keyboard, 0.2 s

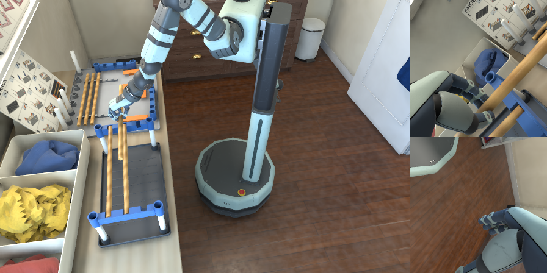R 375 1296 1514, 28 84 46, -96 25 13, 81, tips 13 -10 103, 18 89 104, 3 90 105, -11 90 102. L -323 800 832, -8 100 -2, 98 9 18, 11, tips 12 -28 104, 19 -51 106, 6 -52 105, -8 -35 47. Base. Camera 1854, 0 74 67, 100 0 0

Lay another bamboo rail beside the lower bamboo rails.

L> d23 f8 s41 l1 x11
